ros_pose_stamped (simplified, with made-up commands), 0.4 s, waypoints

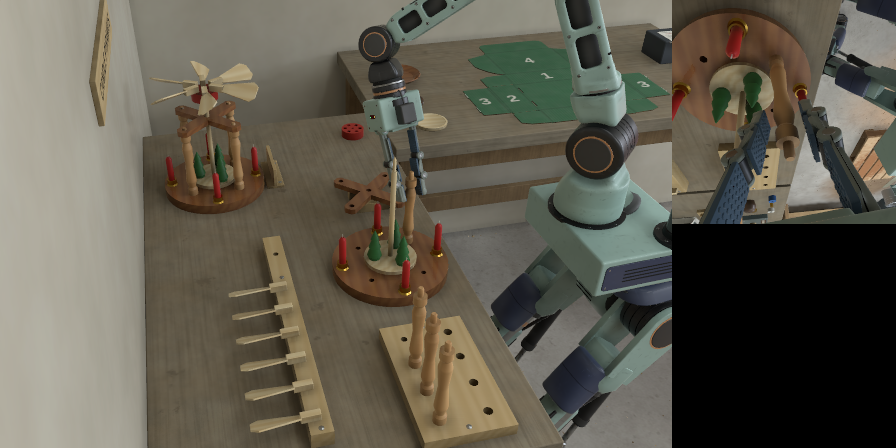R 367 -104 151, -11 40 -91, -96 -27 0, 36. Base. Camera 823 1000 900, -22 -79 -58, -96 27 -1
pose: {position: {x: 0.3671, y: -0.1043, z: 0.1509}, orientation: {x: -0.780, y: 0.589, z: 0.168, w: 0.126}}
gripper: {position: 0.0361}
base: {forward: 0.0000, left: 0.0000, turn_left: 0.000}

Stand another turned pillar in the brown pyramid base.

pose: {position: {x: 0.3738, y: -0.1273, z: 0.2179}, orientation: {x: -0.799, y: 0.567, z: 0.161, w: 0.116}}
base: {forward: 0.0001, left: -0.0001, turn_left: 0.000}
